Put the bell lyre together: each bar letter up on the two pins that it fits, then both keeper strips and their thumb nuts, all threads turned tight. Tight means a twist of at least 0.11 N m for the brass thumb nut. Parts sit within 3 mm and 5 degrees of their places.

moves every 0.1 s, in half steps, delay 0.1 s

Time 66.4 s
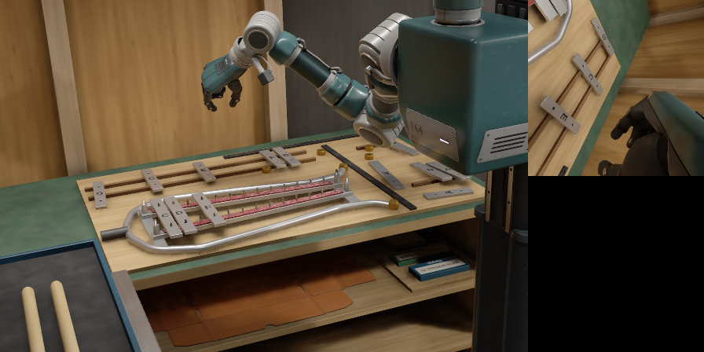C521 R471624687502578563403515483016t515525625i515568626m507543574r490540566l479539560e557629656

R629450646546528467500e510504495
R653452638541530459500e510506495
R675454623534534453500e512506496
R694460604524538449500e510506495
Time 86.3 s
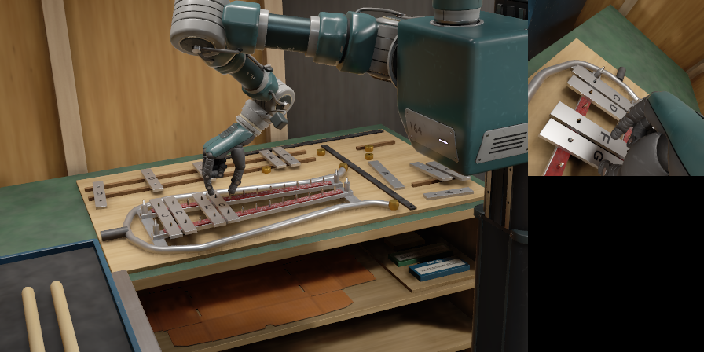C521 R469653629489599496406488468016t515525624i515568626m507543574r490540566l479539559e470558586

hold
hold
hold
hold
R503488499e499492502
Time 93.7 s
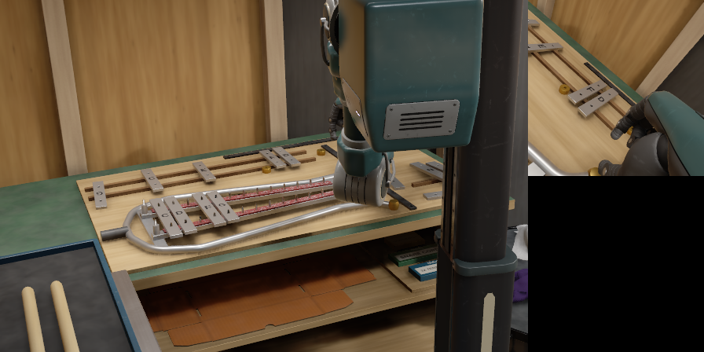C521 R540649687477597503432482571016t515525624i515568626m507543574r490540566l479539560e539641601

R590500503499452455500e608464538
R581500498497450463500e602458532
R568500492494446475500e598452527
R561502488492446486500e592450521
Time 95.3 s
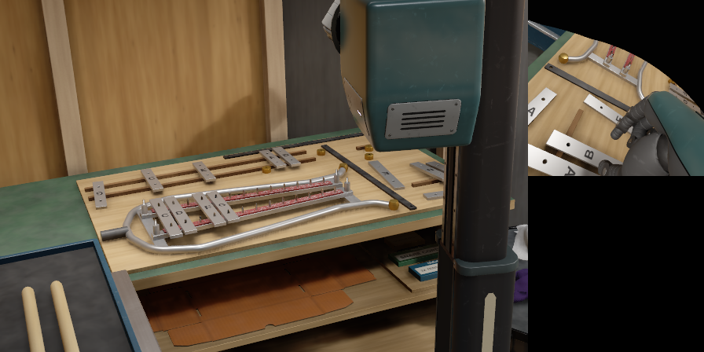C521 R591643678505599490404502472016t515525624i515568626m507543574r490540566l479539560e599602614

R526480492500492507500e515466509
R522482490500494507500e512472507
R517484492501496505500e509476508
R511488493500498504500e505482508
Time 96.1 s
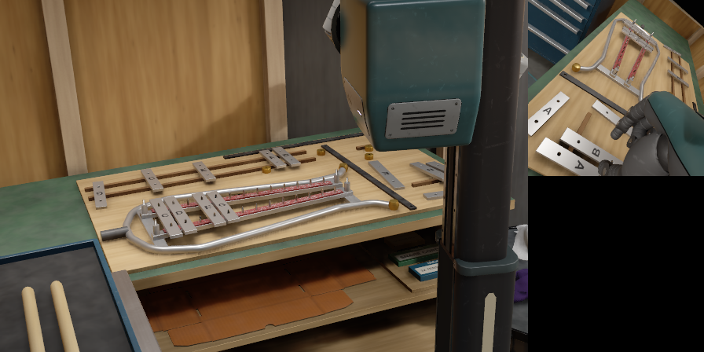C521 R598638677499599490406495465016t515525624i515568626m507543574r490540566l479539560e604593615

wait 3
R495498497
hold
R495498497
hold
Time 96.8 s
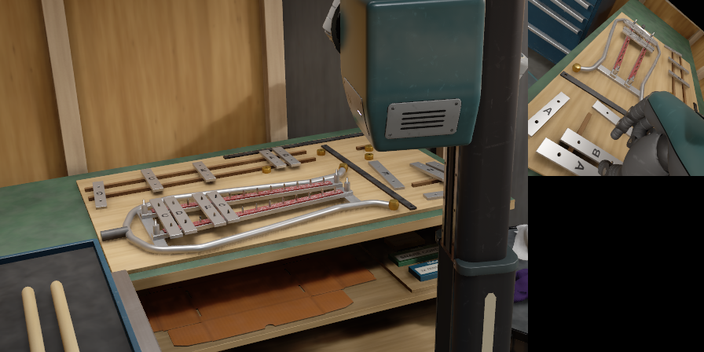C521 R598638676499599490406495465016t515525624i515568626m507543574r490540566l479539560e604593615

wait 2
R498512496
R498530496
R498552496
R498568499
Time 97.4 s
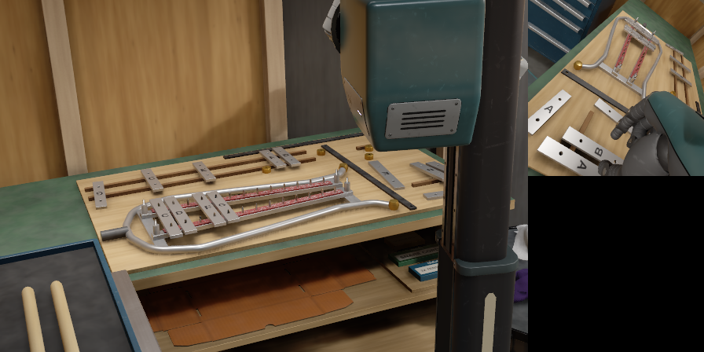C521 R598642676499599490406495465016t515525624i515568626m507543574r490540566l479539560e603594615

R498576499
R497574498
R498560496
R498542496
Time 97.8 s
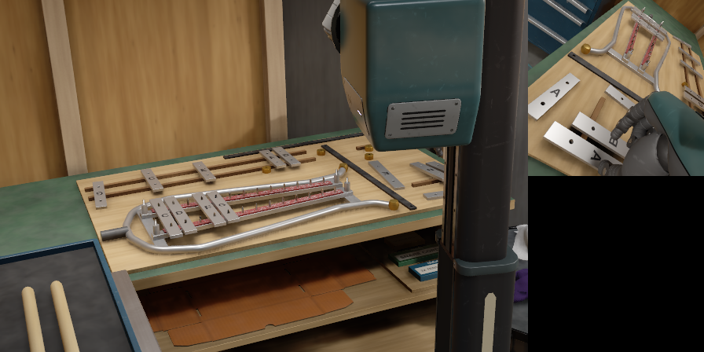C521 R598658676498599489406495465016t515525624i515568626m507543574r490540566l479539560e599600617

R499520497
R497506498
hold
R498498496
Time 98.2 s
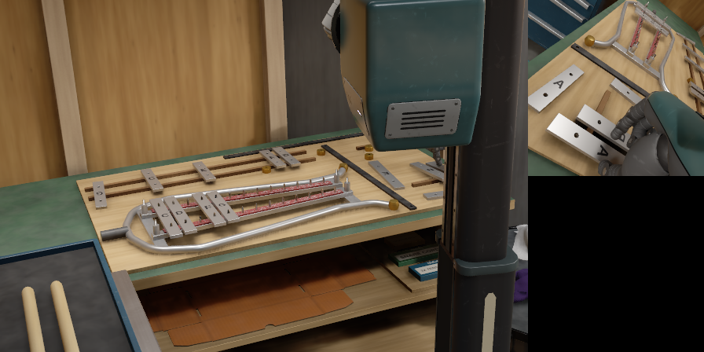C521 R598661676499599490406495465016t515525624i515568626m507543574r490540566l479539560e598600617

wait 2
R505504496501502503500
R509510496500502504500
R507512497
R499510497
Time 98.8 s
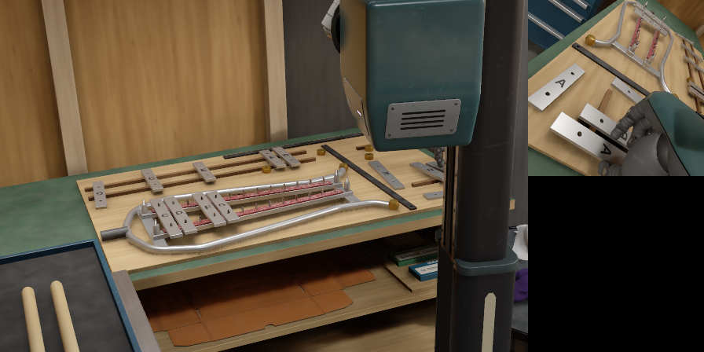C521 R599662676497599490406494466016t515525624i515568626m507543574r490540566l479539560e598600618

R495506497
R495504497
R495508497
R498512496
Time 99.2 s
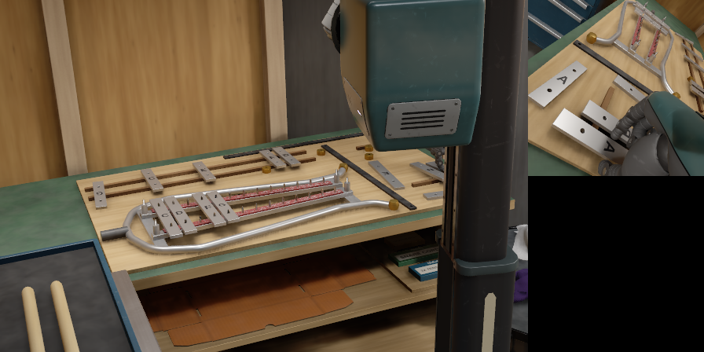C521 R599664676497599489406493466016t515525624i515568626m507543574r490540566l479539560e597601619

R498508496
Ri500500499
hold
hold
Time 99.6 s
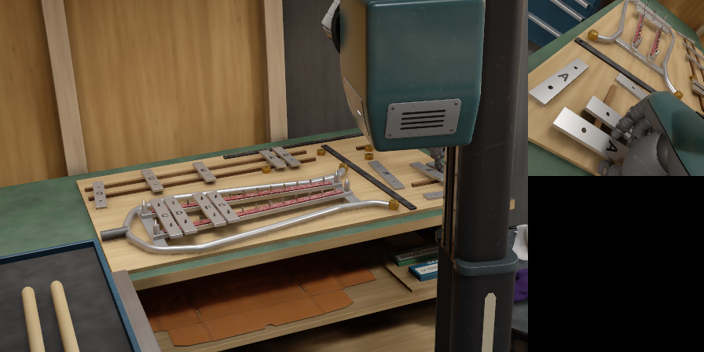C521 R599666676497599489406493466016t515525624i515568626m507543574r490540566l479539560e597601619

hold
hold
Rt500504500i500497500
Rt500505500
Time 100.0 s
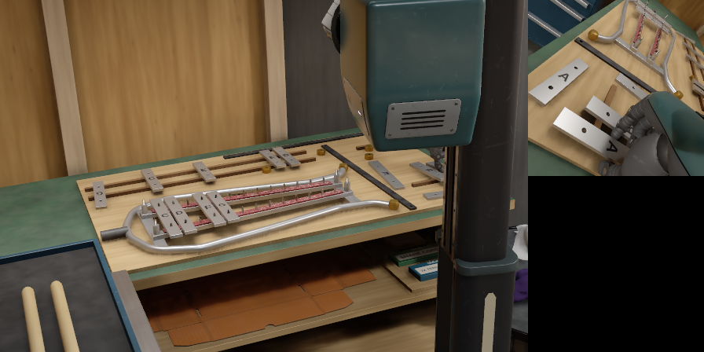C521 R599666676497599489406493466016t515525624i515568625m507543574r490540566l479539560e597601619

Rt500505500i500497500
Rt500504500i500501500
Rt500503499i500497499
Rt501508498i501491498m500500498r500501498l500501498
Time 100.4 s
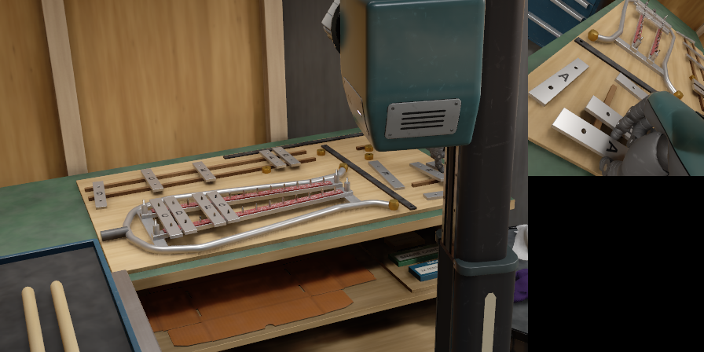C521 R599666676497599489406493466011t515529625i515567625m507543574r490540566l479539560e597601619

Rt501512496i502485496m500500497r500500497l501500497
Rt501512496m500500497r500500497l501500497
Rt501513496m500500497r500500497l501501497
Rm500500497r500500497l501500498
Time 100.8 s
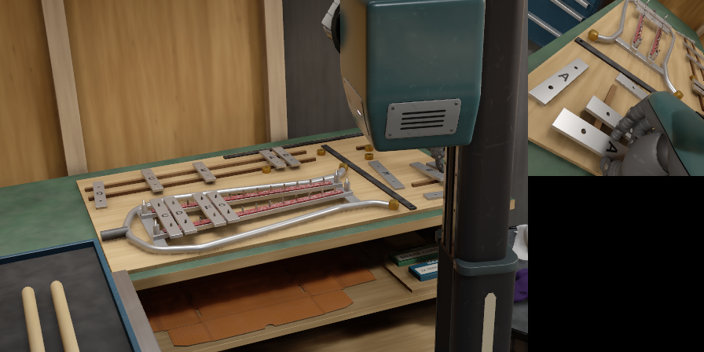C521 R599666676497599489406493466009t515530624i516565625m507544571r490540563l479539557e597601619

Rm500500497r500500497l500500498
Rm500500497r500500497l500500498
hold
Rm500500497r500501497l500501498
R497486498
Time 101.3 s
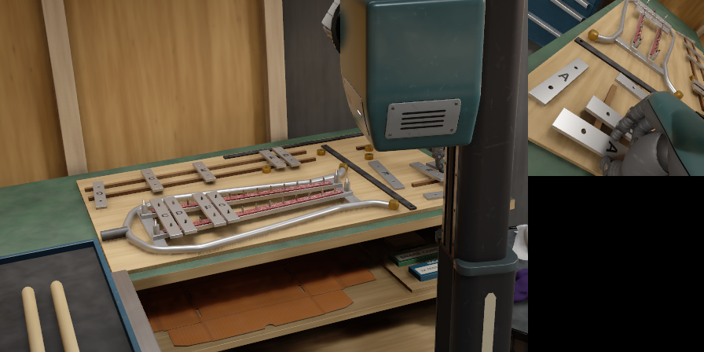C521 R599666676497599489406493466009t515530624i516565625m507544567r490540559l479540553e597601619

R497470498
R490446494m500501498r499501499l500501499
R477428488
R446436477502500501500
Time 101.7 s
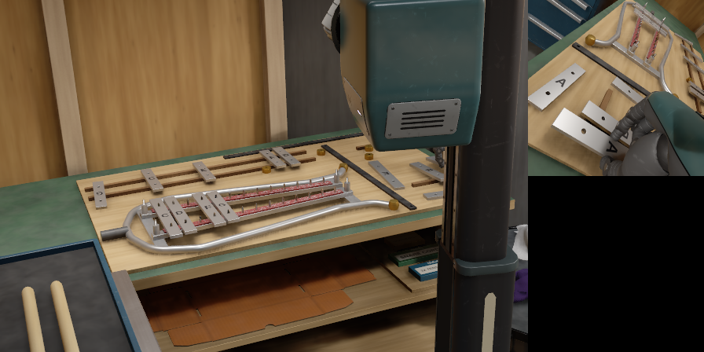C521 R598661676497599489406493466010t515530624i516565625m507544564r490541557l479541552e598600617

R415460467r500502499
R393484460501502503500
R387494459501502503500
R388498457
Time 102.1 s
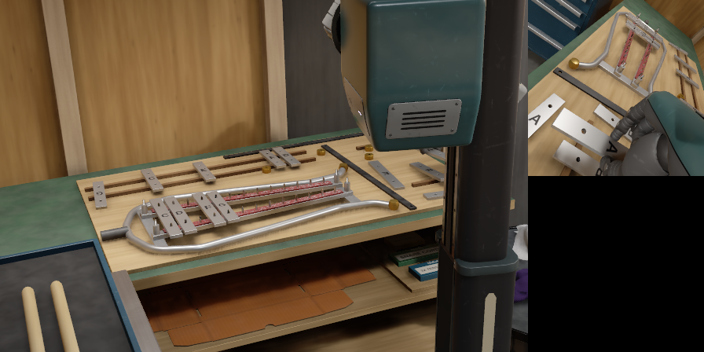C521 R584652671497599491406494466010t515530624i516565625m507545563r490543556l478541551e601605607

R390500458502500504500
R390500458
R390500458502502504500
R388498457
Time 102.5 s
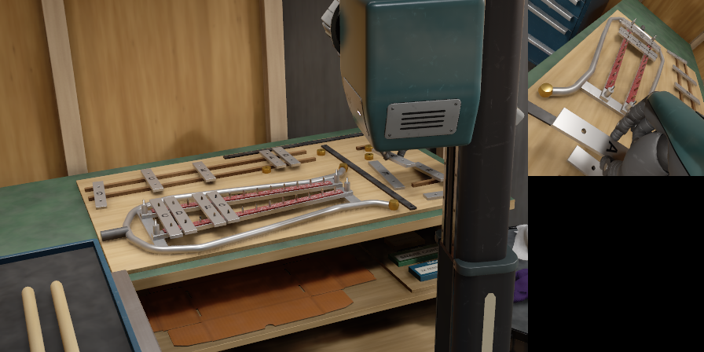C521 R562652663495600492406493466010t515530624i516565625m507545563r490543556l478541551e598613599

R388498457501502503500e464540485
R390498458502500504500e472532492
R390500458e487516499
R391500457501500503500e486512503
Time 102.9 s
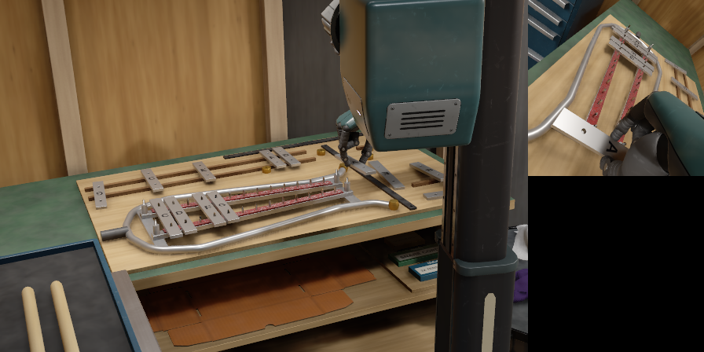C521 R539652655494600493406492467010t515530624i516565625m507545563r490543556l478541551e592620596

R390498458501502503500e471522506
R390498458502502504500
R390498458
R390498458502500504500
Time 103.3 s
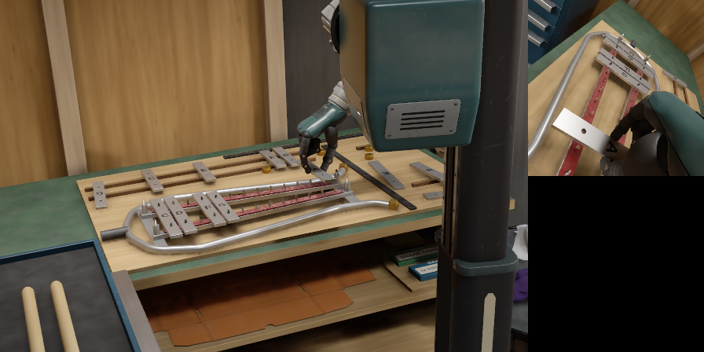C521 R515652645493600494406491468010t515530624i516565625m507545563r490543556l478541551e585626597

R390498458
R390498458502500504500e440534515
R391498459
R399504462e453516527
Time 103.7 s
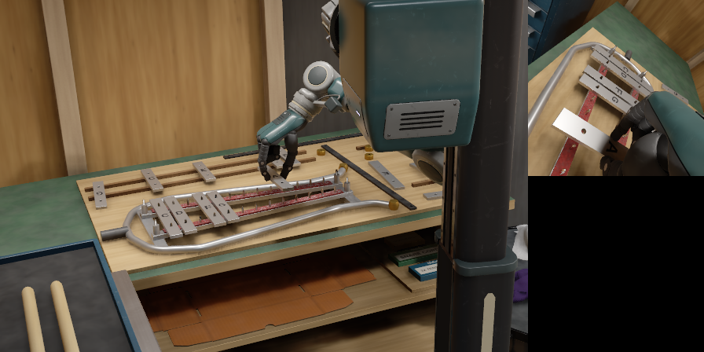C521 R492652638491599495406490467010t515530624i516565625m507545563r490543556l478541551e574632600

R413514466e469504532
R442524476e479504515
R471532487e487508499
R490524494
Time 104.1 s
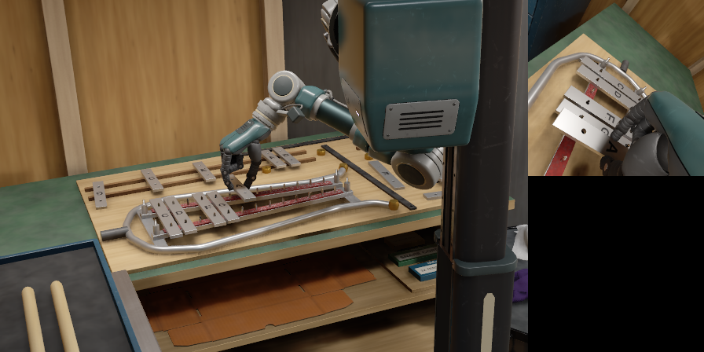C521 R477654632491599495406490467010t515530624i516565625m507545563r490543556l478541551e569633604

R498512496
hold
hold
hold
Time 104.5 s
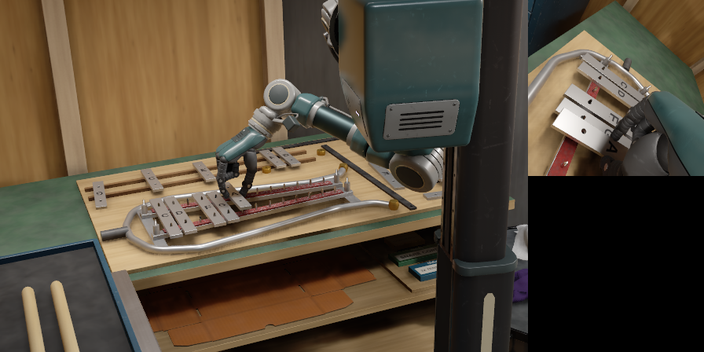C521 R476658632490599495406489467010t515530624i516565625m507545563r490543556l478541551e568634603

R501498498
hold
R503498499
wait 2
R501500498
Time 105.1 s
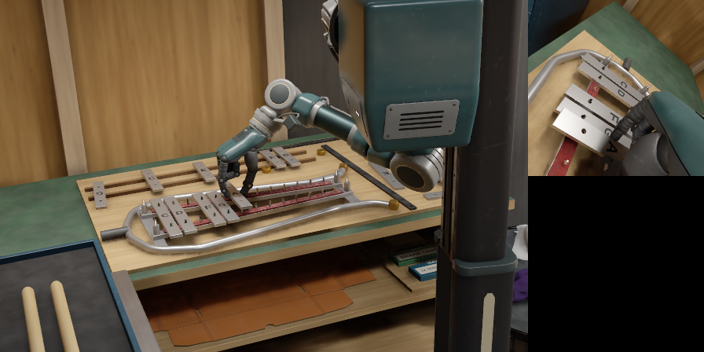C521 R476658632490599495406489467010t515530624i516565625m507545563r490543556l478541551e569633603

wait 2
R501500498502502501500
R502500497503502502500e512494500
R503502495503500502500e517490506
Re518486513
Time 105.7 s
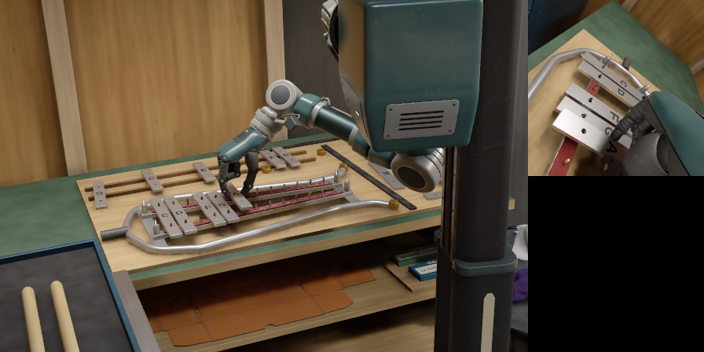C521 R477658632490599496406489468010t515530624i516565625m507545563r490543556l478541551e569633602

R501502498e513490513
R499504497e507494507
R499506497e503498502
R499506497
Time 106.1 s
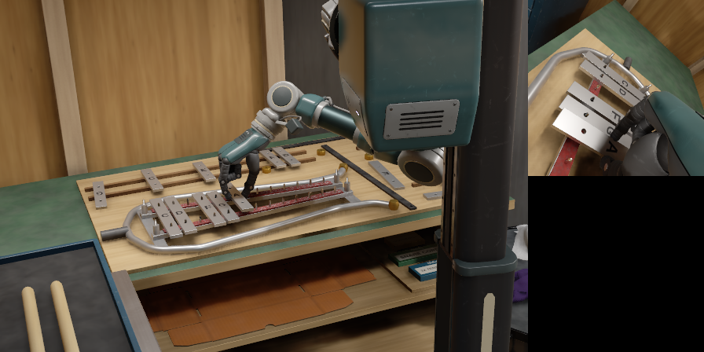C521 R477659632489599497406489468010t515530624i516565625m507545563r490543556l478541551e572631604

R501508498
R501508498
R500506500
hold
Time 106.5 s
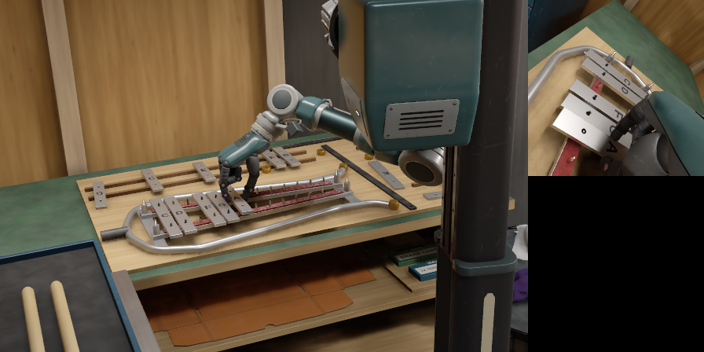C521 R477660632489599497406489468010t515530624i516565625m507545563r490543556l478541551e572631604

R499500497
hold
hold
Rt501511497i501489497
Rt501505499i501495499
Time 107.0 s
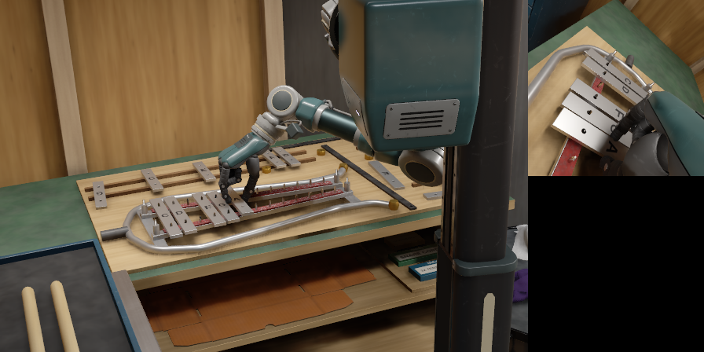C521 R477661631489599497406489468010t515530624i515565625m507545563r490543556l478541551e572631604

Rt500499500i500501500
Rt500499500
Rt500499500i500502500
hold
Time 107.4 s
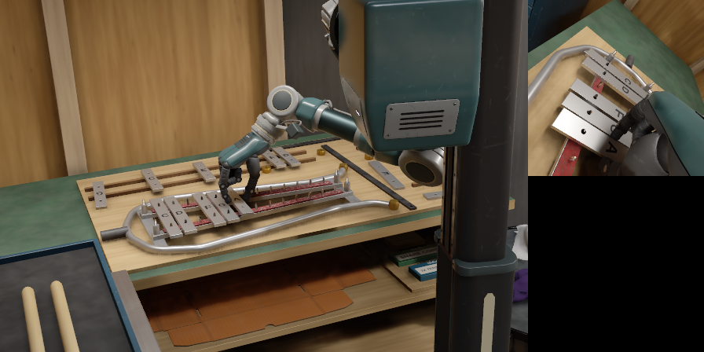C521 R477661631489599497406489468013t515528624i515566625m507545563r490543556l478541551e572631604

hold
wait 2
R501488498
R504472500
R524462507502504501500t500498500m500499504r500499502l500499502
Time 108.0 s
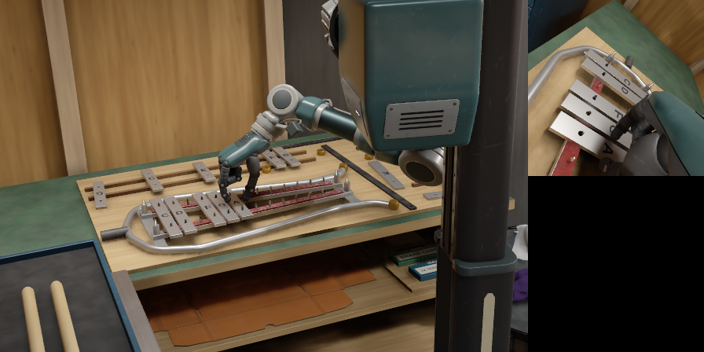C521 R477658632489599497406489468013t515528624i515567625m507545563r490543556l478541551e573631605

R550462519500512500500m500500506r500498506l500499503
R575474527500528500500t500498500i500501500m500500506r500499504l501497504e568468476
R588486533500546500500m499500506r500497504l501499505e579466447
R588496533503558499500t500499500m499499505r500498504
